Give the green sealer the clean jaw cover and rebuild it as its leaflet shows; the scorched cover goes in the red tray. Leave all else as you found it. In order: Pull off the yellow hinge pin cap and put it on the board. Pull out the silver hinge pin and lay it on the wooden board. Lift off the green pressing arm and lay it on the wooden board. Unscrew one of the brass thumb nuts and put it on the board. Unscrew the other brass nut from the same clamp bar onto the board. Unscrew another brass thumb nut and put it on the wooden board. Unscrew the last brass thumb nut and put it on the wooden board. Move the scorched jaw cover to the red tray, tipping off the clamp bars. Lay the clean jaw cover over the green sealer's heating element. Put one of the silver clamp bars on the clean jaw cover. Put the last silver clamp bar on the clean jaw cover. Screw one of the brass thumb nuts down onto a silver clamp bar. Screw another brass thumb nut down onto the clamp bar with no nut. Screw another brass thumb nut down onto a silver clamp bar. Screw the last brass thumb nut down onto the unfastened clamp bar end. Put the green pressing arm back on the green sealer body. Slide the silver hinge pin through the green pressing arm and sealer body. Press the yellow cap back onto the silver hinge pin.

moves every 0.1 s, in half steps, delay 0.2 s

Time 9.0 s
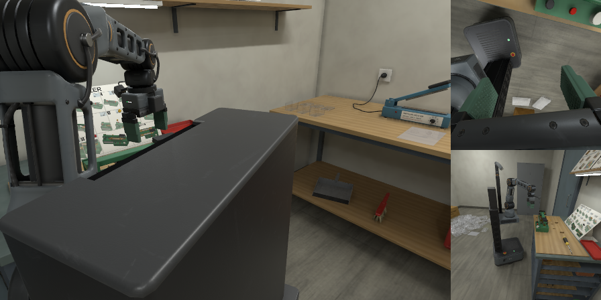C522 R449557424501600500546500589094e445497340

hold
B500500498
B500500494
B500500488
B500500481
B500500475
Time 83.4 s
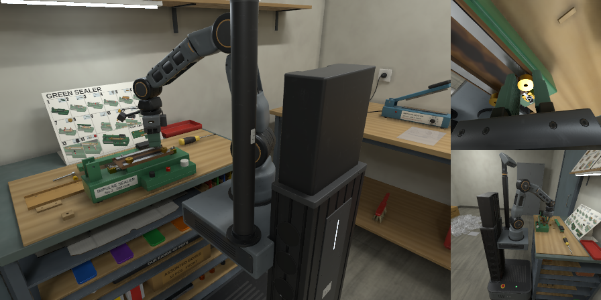C522 R438586478501600500481501598022e507496449

R500500500502384501500
R500500500500384500500
R500500500500384500500
R500500500501384502500
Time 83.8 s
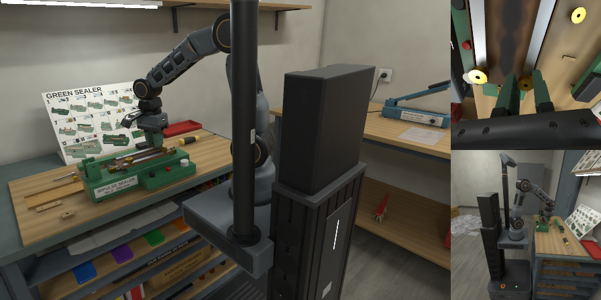C522 R438586478500600500406500535022e507496449

R500500500501384502500
R500500500501382502500
R500500500500390500514
R500500500500434500509
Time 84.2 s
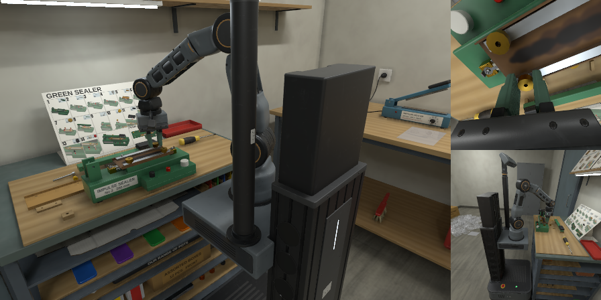C522 R438586478500600500409500459022e507496449

R500500500501478502500
hold
hold
hold
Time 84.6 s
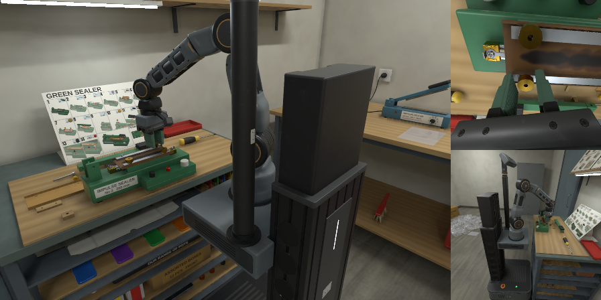C522 R438586478500600500442500419029e507496449

R500500500500510500500
R500500500499550498500
R500500500499594498500
R500500500500612500500
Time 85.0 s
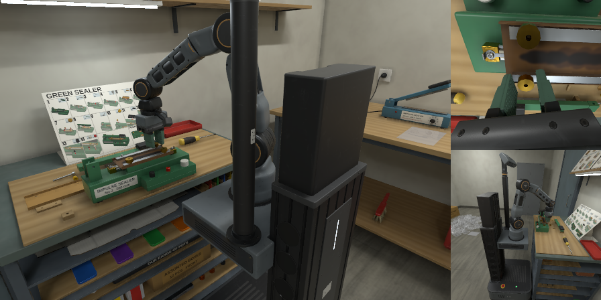C522 R438586478500600500435500424031e507496449

R500500500500616500500
R500500500500616500500
R500500500500616500500
R500500500500618500500
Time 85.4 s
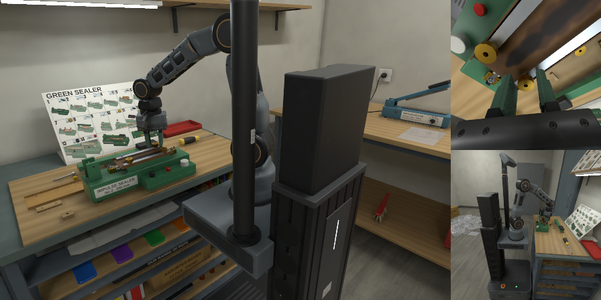C522 R438586478500600500400500499031e507496449

R500500500498618501500
R500500500498616501500
R500500500499616498500
R500500500499616498500
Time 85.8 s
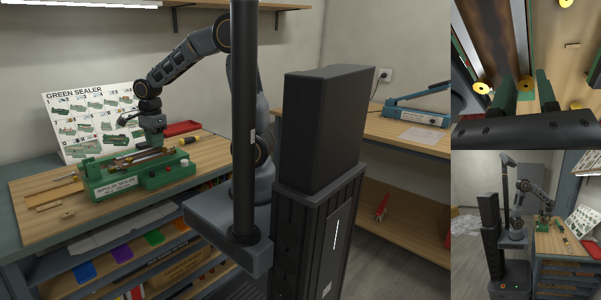C522 R438586478500600500429500570031e507496449

R500500500500616500500
R500500500500616500500
R500500500500616500500
R500500500498616501500
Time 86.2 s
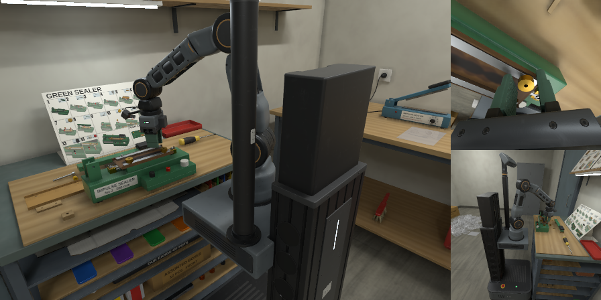C522 R438586478500600500521500598031e507496449

R500500500498616501500
R501500502500616500500
R500500500500608500483
R500500500500566500500
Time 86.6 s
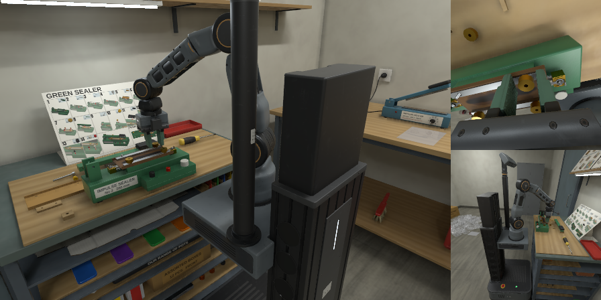C522 R438586478500600500590500544031e507496449

R500500500500522500500
hold
hold
hold
